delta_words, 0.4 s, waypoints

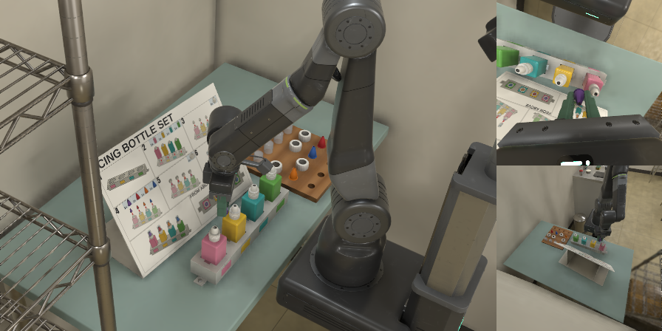R 10 1075 1097, 0 100 1, -15 1 -99, 19. Base. Camera 1242, 4 65 76, 100 -6 0

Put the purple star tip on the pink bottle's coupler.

R left 17 down 8 near 35 tipnear 1 close 19 B500500500
